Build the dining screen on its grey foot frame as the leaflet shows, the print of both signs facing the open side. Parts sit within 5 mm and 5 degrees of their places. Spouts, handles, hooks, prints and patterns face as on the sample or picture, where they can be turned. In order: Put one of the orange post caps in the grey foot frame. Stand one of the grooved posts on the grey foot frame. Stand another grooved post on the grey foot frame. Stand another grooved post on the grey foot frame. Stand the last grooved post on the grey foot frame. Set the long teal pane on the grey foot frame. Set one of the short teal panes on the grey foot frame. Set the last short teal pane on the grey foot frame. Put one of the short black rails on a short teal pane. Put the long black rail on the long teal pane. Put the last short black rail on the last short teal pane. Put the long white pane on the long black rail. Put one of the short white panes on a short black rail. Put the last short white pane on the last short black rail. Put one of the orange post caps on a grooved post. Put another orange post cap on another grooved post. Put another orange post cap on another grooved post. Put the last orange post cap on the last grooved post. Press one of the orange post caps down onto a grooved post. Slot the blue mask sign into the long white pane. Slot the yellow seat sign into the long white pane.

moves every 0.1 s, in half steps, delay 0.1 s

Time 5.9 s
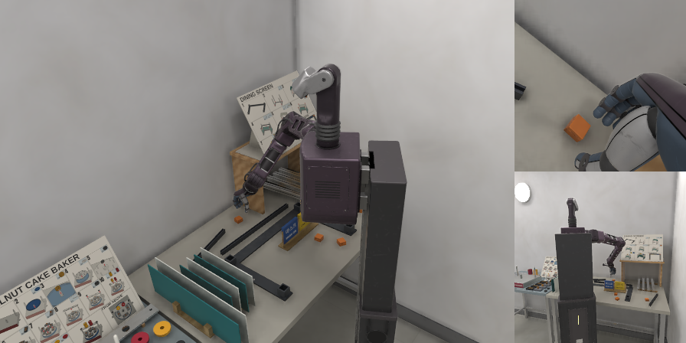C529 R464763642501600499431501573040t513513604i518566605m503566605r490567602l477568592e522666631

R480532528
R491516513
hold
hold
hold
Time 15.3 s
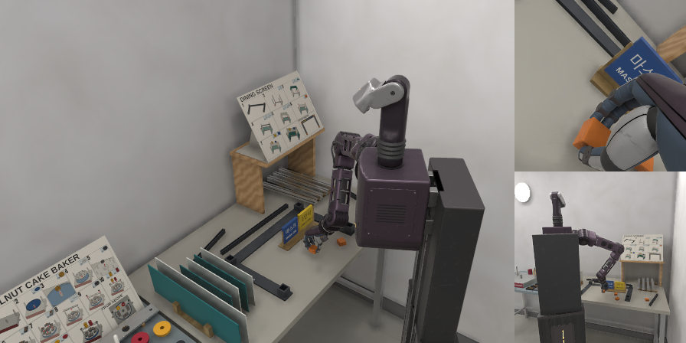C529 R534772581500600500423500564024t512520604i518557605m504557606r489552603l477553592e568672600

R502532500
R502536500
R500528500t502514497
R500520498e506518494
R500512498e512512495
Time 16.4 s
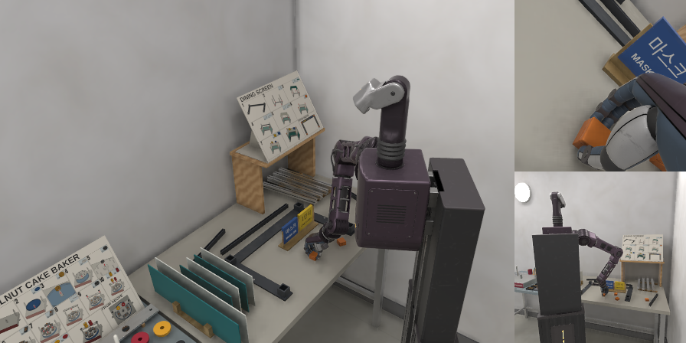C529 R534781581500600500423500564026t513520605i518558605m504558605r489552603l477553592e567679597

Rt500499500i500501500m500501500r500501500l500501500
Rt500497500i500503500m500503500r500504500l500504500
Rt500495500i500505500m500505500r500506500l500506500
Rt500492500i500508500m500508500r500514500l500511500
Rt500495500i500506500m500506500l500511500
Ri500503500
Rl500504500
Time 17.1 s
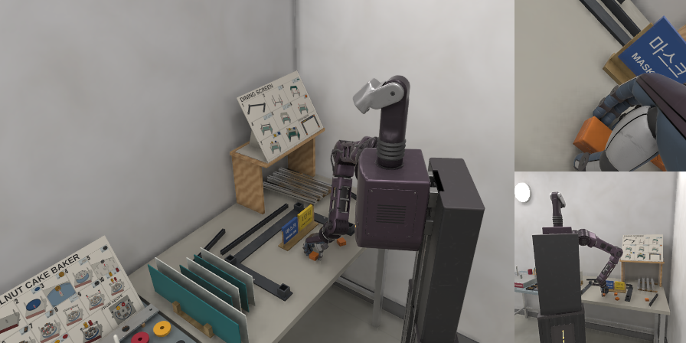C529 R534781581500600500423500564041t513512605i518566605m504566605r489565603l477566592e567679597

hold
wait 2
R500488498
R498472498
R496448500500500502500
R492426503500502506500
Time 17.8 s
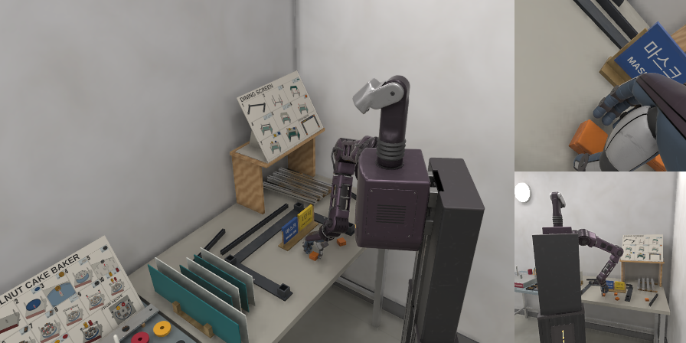C529 R534777581500600501423500564041t513512605i518566605m504566605r489567603l477568592e568678598

R479414508503506518500m499500500
R467412513504510528500
R455414515507512536500
R451418520507512538500
R445428520507514536500
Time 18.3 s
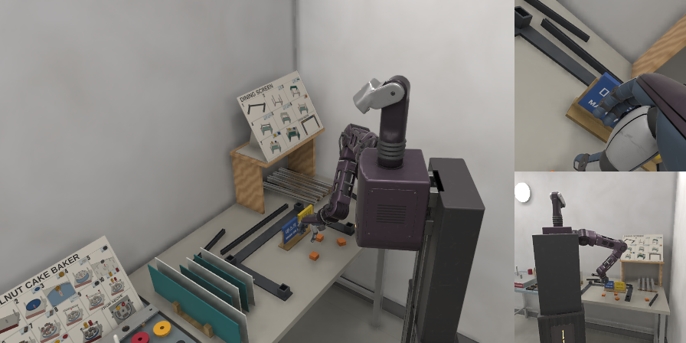C529 R527757584482598505429483569041t513512605i518566605m503566605r489567603l477568592e575667602

R442438523507518534500
R434450523505522534500
R428462526504524532500e468512496
R422474528504526528500e457522493
R416484530504530526500e455532489
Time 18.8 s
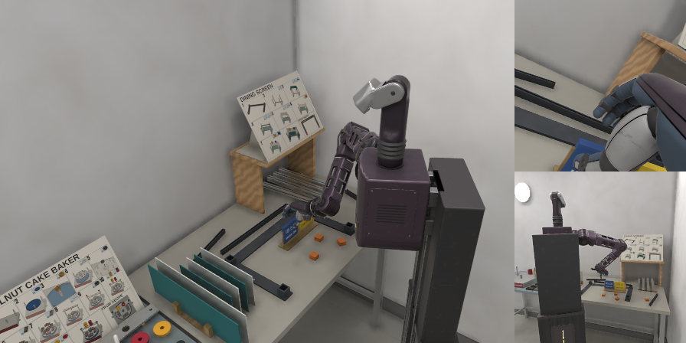C529 R511744591457589514449463578041t513512605i518566605m503566605r489567603l477568592e574666602

R414494531502532524500e463548483
R412498529500532522500e474564474
R414500529500532520500e485580465
R416500530499534518500e485590455
R416500532499536514500e474592446
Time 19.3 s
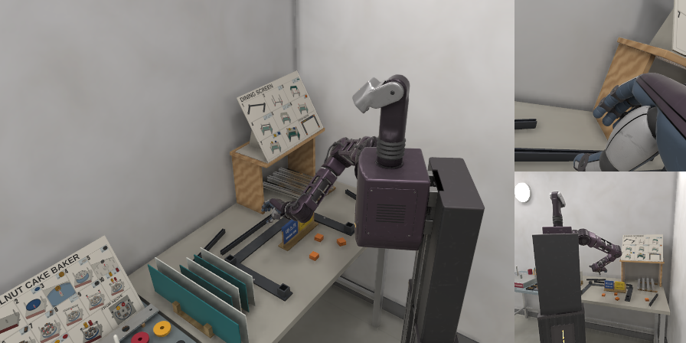C529 R489742600447580528479456587041t513512605i518566605m503566605r489567603l477568592e566679597

R416500532497536512500e459584439
R424500528497534510500e447568438
R432500523497530508500e441552438
R449498516496522506500e452534451
R469498508498514504500e465522467
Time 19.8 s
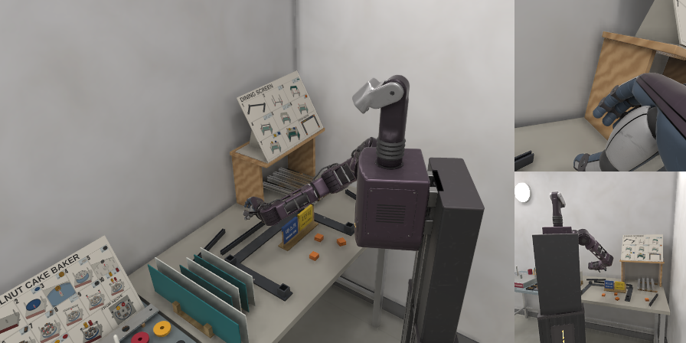C529 R471742608450576540509458590041t513512605i518566605m503566605r489567603l477568592e555697583

R486498503500508502500
hold
R500498498500500500500
hold
hold
B502497500
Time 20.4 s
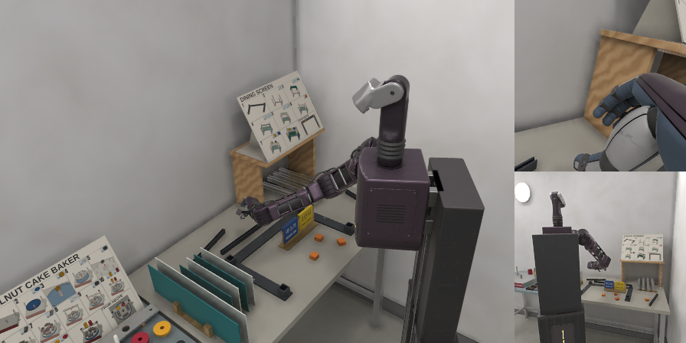C529 R468742609451576542514459590041t513512605i518566605m503566605r489567603l477568592e551700579

B508489500
B516477500
B524465500
B531456501
B535451501
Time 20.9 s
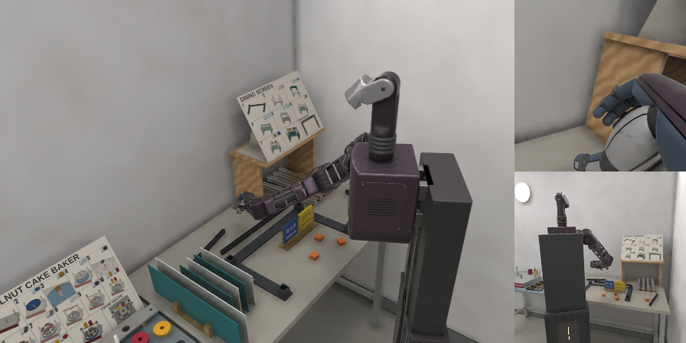C529 R463742620450576542514459590041t513512605i518566605m503566605r489567603l477568592e547700588

B536449500
B534451500
B531456500
B525464501
B518475500
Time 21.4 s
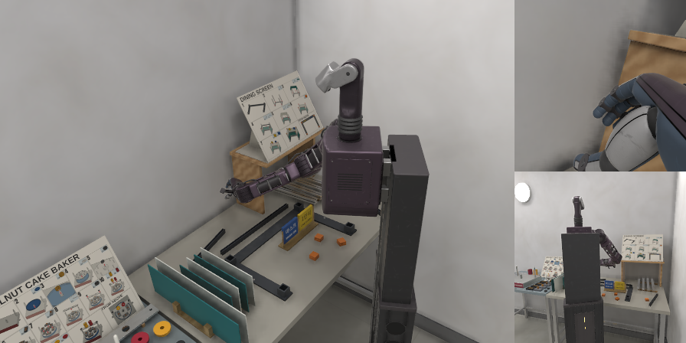C529 R450743649451576542514459590041t513512605i518566605m503566605r489567603l477568592e534700617

B510486500
hold
hold
hold
hold
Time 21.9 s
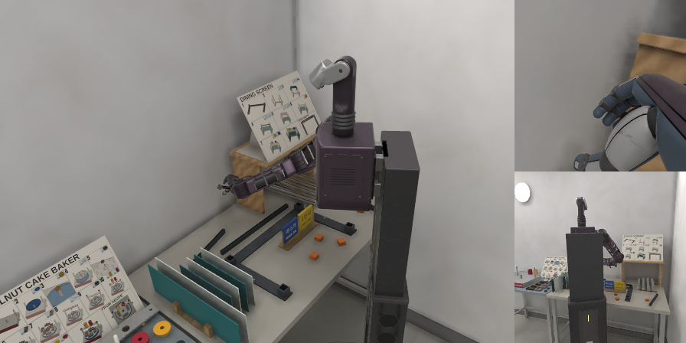C529 R448742654450576542514459590041t513512605i518566605m503566605r489567603l477568592e531700625

hold
hold
hold
hold
R503502484t500501500i500499500m500499500r500496500l500496500e505510492
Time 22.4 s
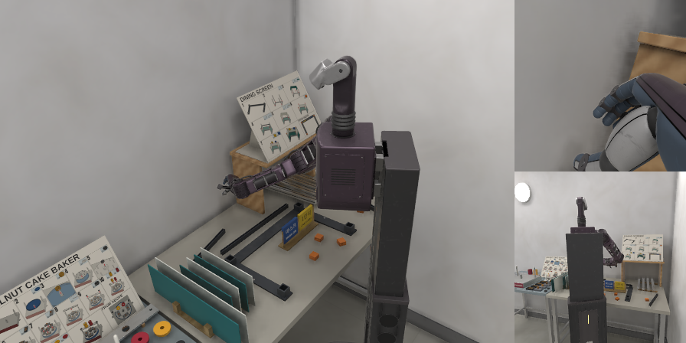C529 R448742655451576542514459590041t513512605i518566605m503566605r489567603l477568592e531700625

R504506470498498500500t500509499i500496499m500497499e511522481
R508514441494496498500t500504500i500496500m500496500e521546456
R510520419492494499500t500511498i500494499m500497499e527560434
R514526399492494499500t500499500i500501500m501500500e530568416
R516526390492494501500i500501500m500499500e529562410
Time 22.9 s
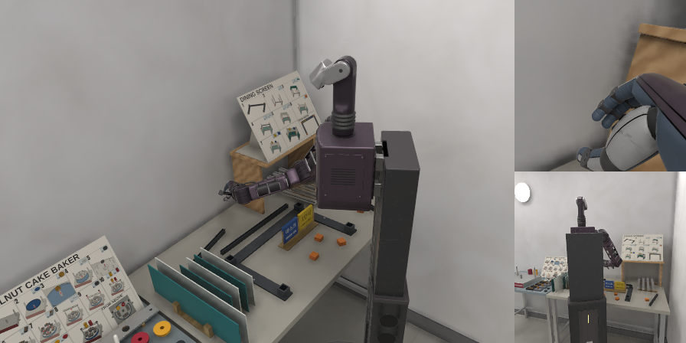C529 R449746642450578537511463592028t513521604i518561605m503563605r489563603l477564592e534707617

R515528387490494501500e527556402
R513530385490494501500e526550394
R515530387490494499500e526542388
R517530386490494499500e527534384
R528526390490496501500e536522391
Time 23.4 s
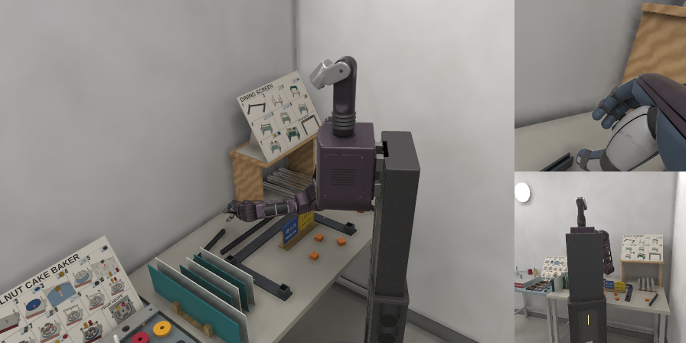C529 R453753615449581528506471596033t513517604i518563605m503562605r489563603l477564592e541721592

R540524393492496501500e548516396
R566512415494500502500e570508418
R590500441496504504500e590502439
R604486476498508506500e603494460
R609478506500510506500e605488478
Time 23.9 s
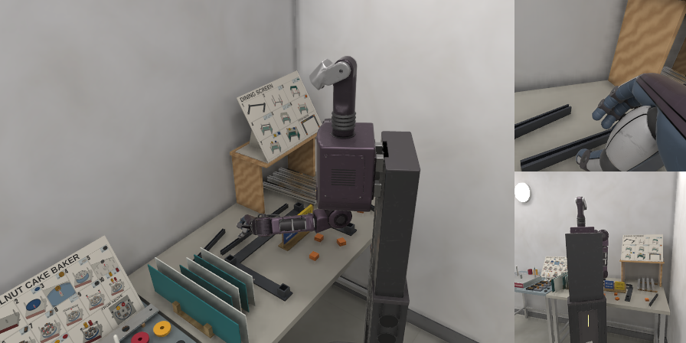C529 R468756594447582523506477597033t513517604i518563605m503562605r489563603l477564592e555724570

R608472528502510506500
R605470540505512508500
R604470544505512508500
R604468544506512506500
R604468542506512506500e592460521
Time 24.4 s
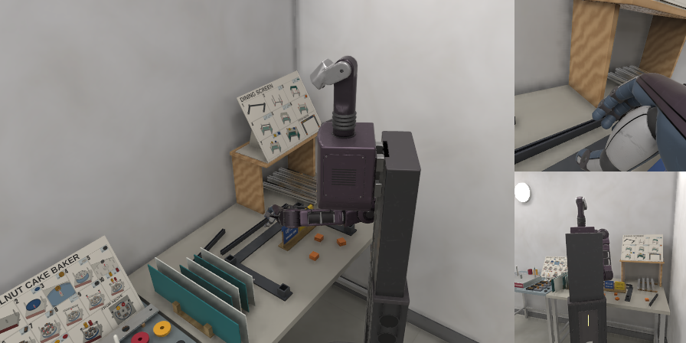C529 R494749602445578529516475596033t513517604i518563605m503562605r489563603l477564592e580720568

R604468544506514506500e590454523
R600472547504514506500
R596474555504516506500
R587482566502516502500
R576490578502518500500e547458533
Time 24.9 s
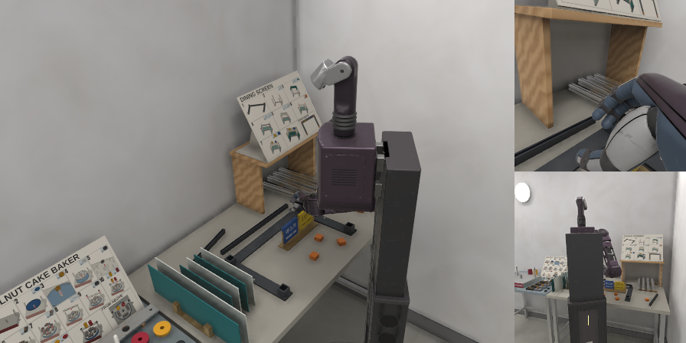C529 R519742614445574539528473592033t513517604i518563605m503562605r489563603l477564592e602708573

R559504592500522496500
R540516601498524494500e496502522
R518528607495524490500e470522524
R502534610493524488500e450538526
R488540611493522488500e430550529
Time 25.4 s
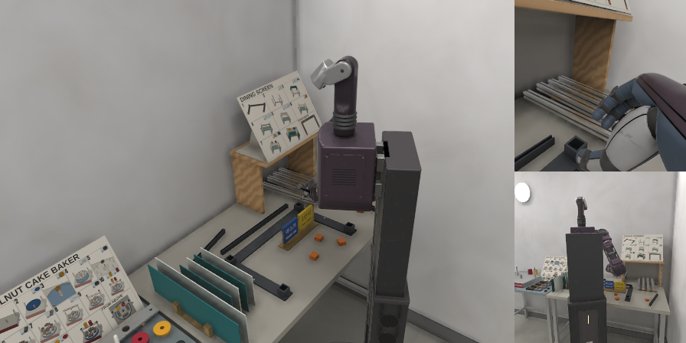C529 R531745638456577546543473586033t513517604i518563605m503562605r489563603l477564592e606704580

R482542610491522489500e415556522
R478544608491522487500e403556523
R478544606491522487500e398548536
R478546604491522487500
R480544604491522487500
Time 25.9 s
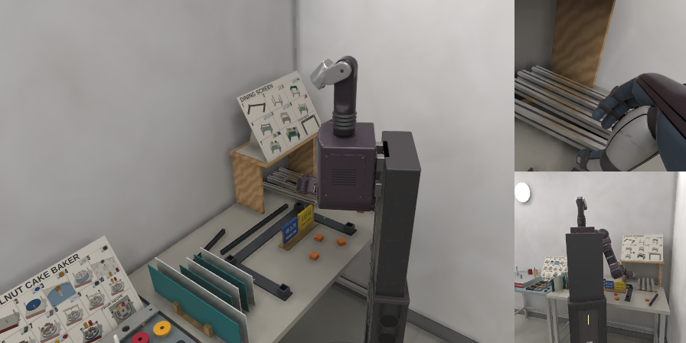C529 R529755665472584547556475579033t513517604i518563605m503562605r489563603l477564592e586716587

R480542602491520487500
R481536592493518488500
R485526565495512492500
R491516541498508494500
R495506518498504496500
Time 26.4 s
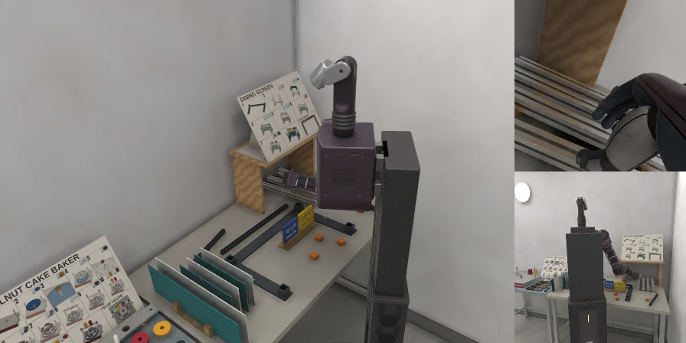C529 R526765687486589544565474572033t513517604i518563605m503562605r489563603l477564592e565718603

hold
hold
hold
R492508505
R483516511498500498500
R470530524496500496500
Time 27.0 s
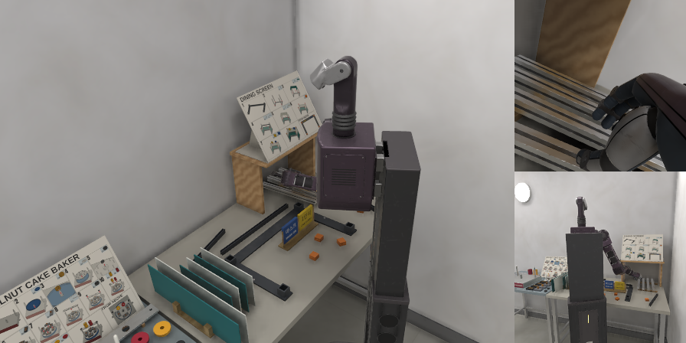C529 R525766689488589544565474571033t513517604i518563605m503562605r489563603l477564592e562717605

R464540529496502494500
R472544524
R485540511498500496500
R496534502
R500526498
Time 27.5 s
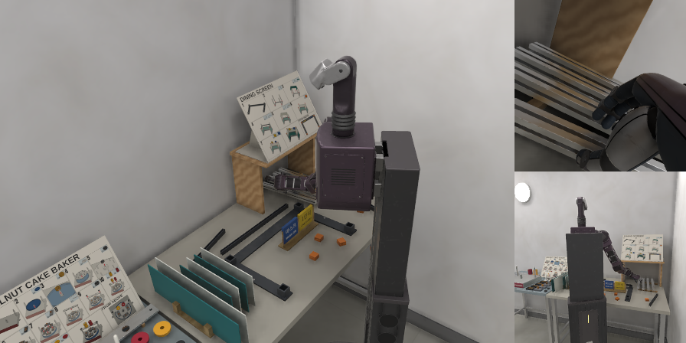C529 R519775695491591541565474572033t513517604i518563605m503562605r489563603l477564592e548714611

R500514498
Rm500501500
hold
hold
Rt500505500i500495500m500494500r500493500l500495500
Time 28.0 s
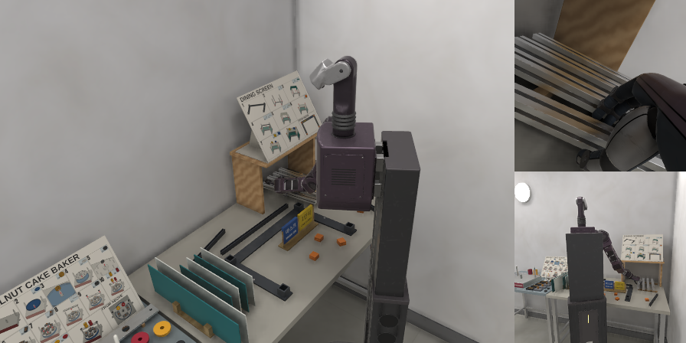C529 R519779695491591541564474572033t513517604i518563605m503562605r489563603l477564592e544713613

Rt500511500i500489500m500488500r500488500l500489500
Rt500511500i500489500r500491500l500489500
Rt500503500i500499500m501500500l500495500
Rt501514495i499496498m501500498r500498499
Rt503527489i499490496m500497497
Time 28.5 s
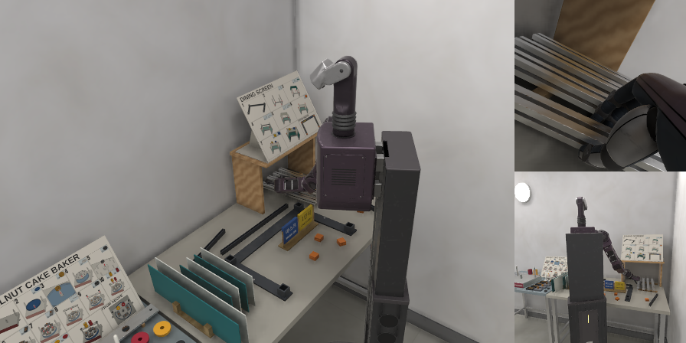C529 R519779695491591541564474572021t513522605i518555605m503555605r489554603l477555592e545713613

Rt503530486i499486495m500494497r500497499
Rt503527488m500493498r501494498
Rt502527488i500483494m501491497l501496499
Rr501493498
hold
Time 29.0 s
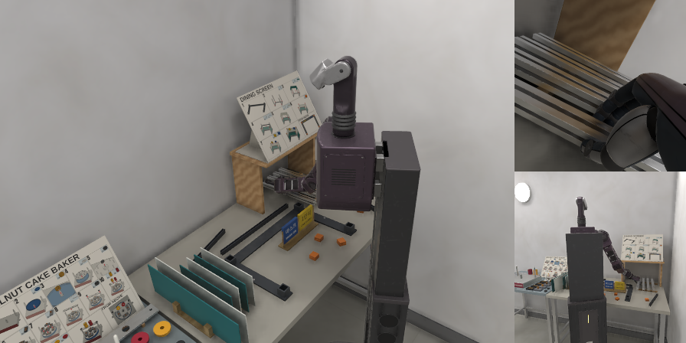C529 R519779695491591541564474572016t514526604i517555605m504554604r490554602l477554592e545713613

Rl500498500
R502494496
R507484491
R517470485
R528458476e567514481
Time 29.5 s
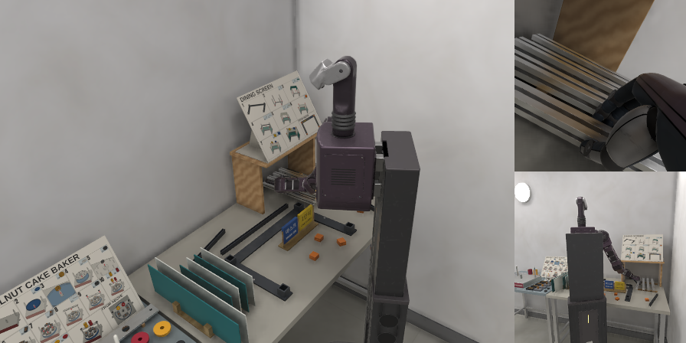C529 R519777694491591541564474572016t514526604i517555605m504554604r490553602l477553592e546714612

R540456467
R547460458
R549468456
R549472456t500528487m500494498
R545478460
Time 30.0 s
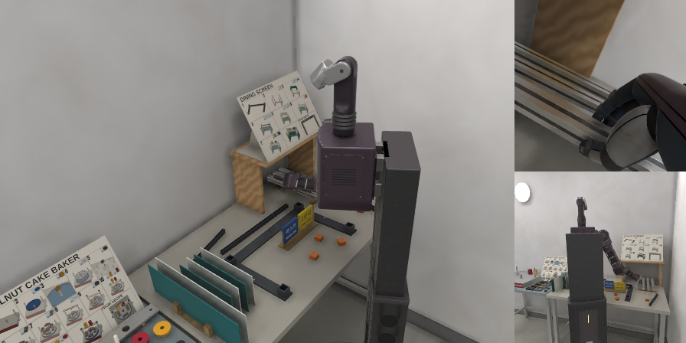C529 R530768685491591541564474572016t515526604i517555605m504553604r490552602l477552592e564717605

R534482469
R521488480
R507494491
R502498496
hold
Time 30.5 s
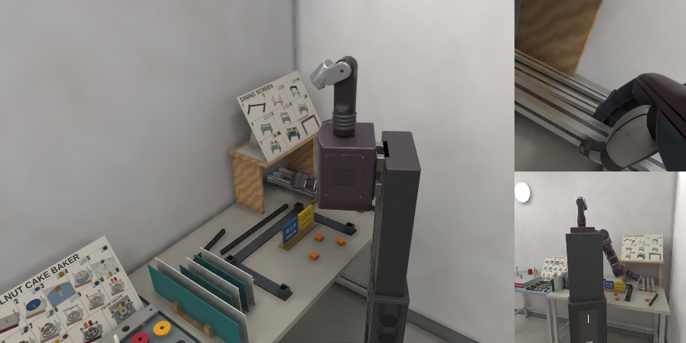C529 R536765680491591541564474572016t514526604i517555605m504553604r490552602l477552592e573717599

hold
R504488494502496498500t499528487l501499500
R511476489504492496500e521498486
R523454482507484489500e542496473
R534434475511476485500e566486471
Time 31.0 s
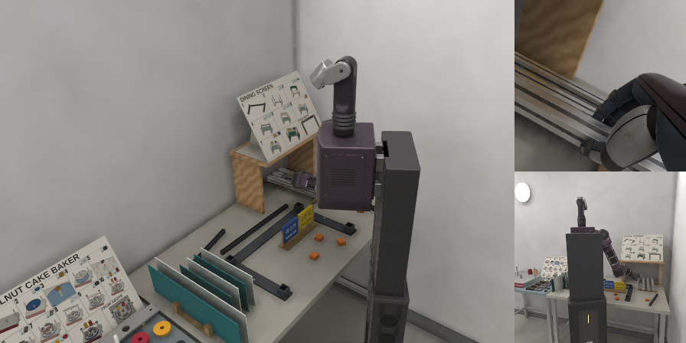C529 R537763679491591541562473573016t514525604i517555605m504553604r490552602l477552592e575717598

R544420471513470481500e588470475
R548414468515468481500e599454480
R548412468514466479500e599444484
R544412467514466479500e597436487
R535418465514466479500e587434487
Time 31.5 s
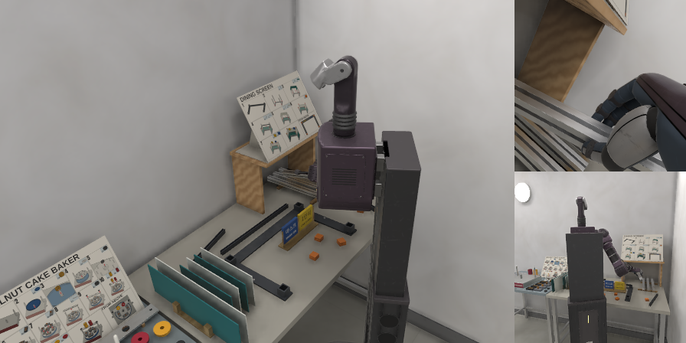C529 R549742672494587549535455582016t512526604i517555605m504554604r490552602l477552592e596709591

R523426464512468479500e573436484
R509434463512468479500e552454472
R495444462514468479500e536468467
R479456459514466477500e521486464
R465462459514466477500e512490475
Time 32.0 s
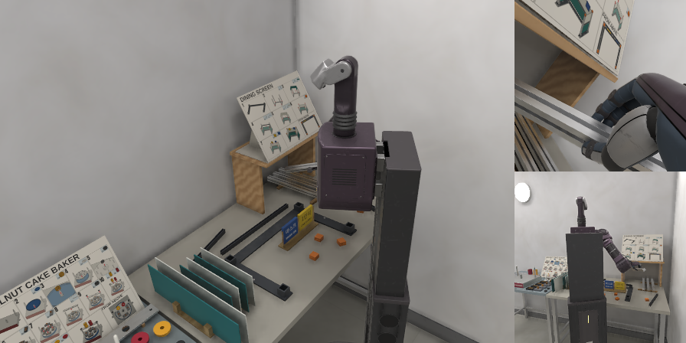C529 R552726664495582557502443582016t512526604i517555605m504554604r490552602l477552592e612696585

R447472456512466477500
R432482455512468477500
R418490454512468477500
R410496453512468477500e477520534
R404500451512466477500e469524540
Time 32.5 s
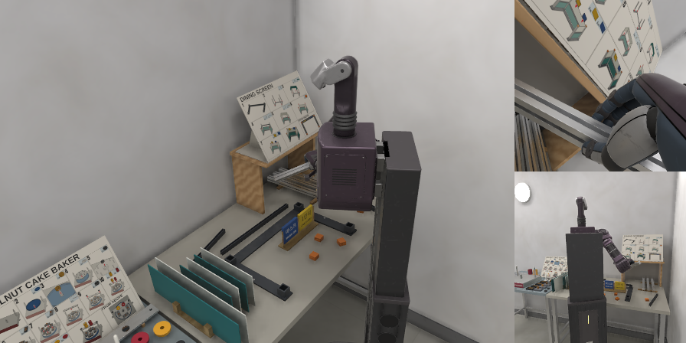C529 R537720653494577564468438571016t512526604i517555605m504554604r490552602l477552592e612696584

R404500451512466477500e463526545
R404500451512466477500e455528546
R404498451512468477500t502528488l499500500e449526548
R402500451512466477500e444526548
R402500451512466477500e438526549
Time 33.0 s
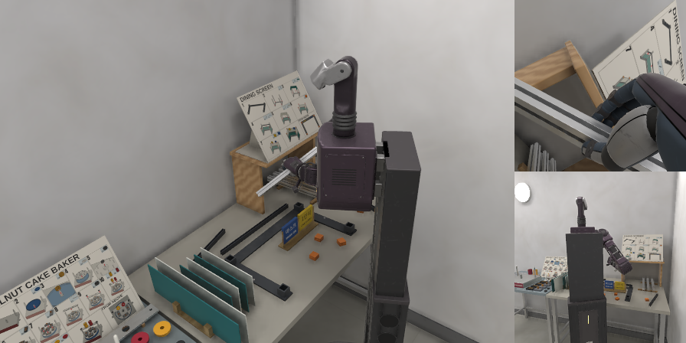C529 R514720642490571570439440552016t512526604i517555605m504554604r490552602l477552592e603703594

R406502451512468477500e433526547
R406500451512468475500e427524546
R406500453512466475500
R404500451512466477500
R404500451510466477500
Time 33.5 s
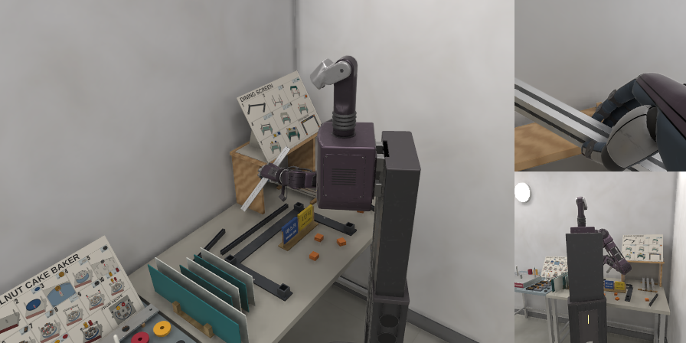C529 R491720631484566574416451525016t512526604i517555605m504553604r490552602l477552592e585710605

R406500451510468477500
R404498451510466477500
R406500453512468477500t503528487r500496499l501499499
R407500459512468475500
R409500465510468475500e406490527
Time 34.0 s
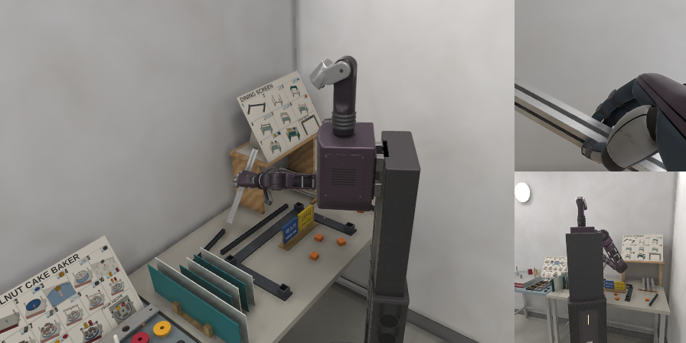C529 R467720620477562575405468497016t512526604i517555605m504553604r489552602l477552592e564713611

R410500475510468475500
R411500485510470473500
R411500495512472471500
R414500503512472471500
R415500515512474469500
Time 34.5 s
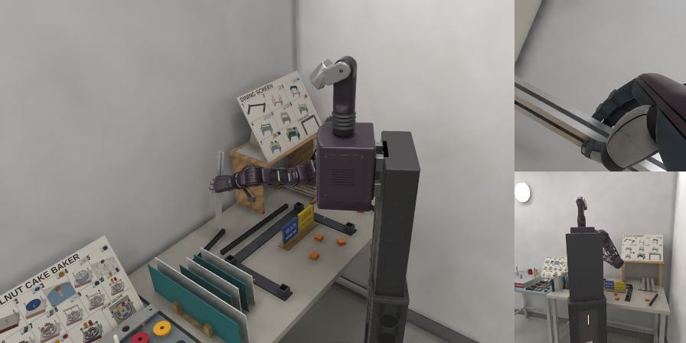C529 R447721616473560575404490473016t513526604i517555605m504554604r489552602l477551591e541710617

R420500524510476469500
R426498530510478471500
R434498533508480473500
R450498526506486479500
R469498514505490488500
